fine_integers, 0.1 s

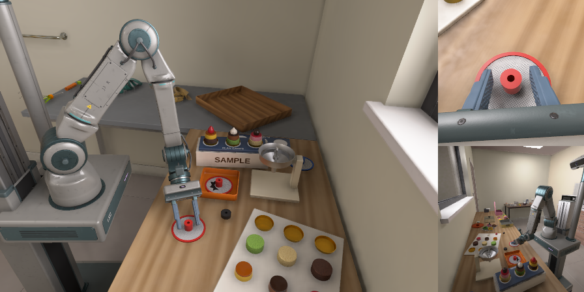R 419 -103 23, 22 -75 -62, -96 -29 1, 46. Base. Camera 477 -672 656, 4 85 -53, 100 -3 3
41870,-10295,2333,19553,-14459,9439,4602,0,0,0

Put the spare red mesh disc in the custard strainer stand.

41871,-10296,2338,19556,-14460,9437,0,3,0,1
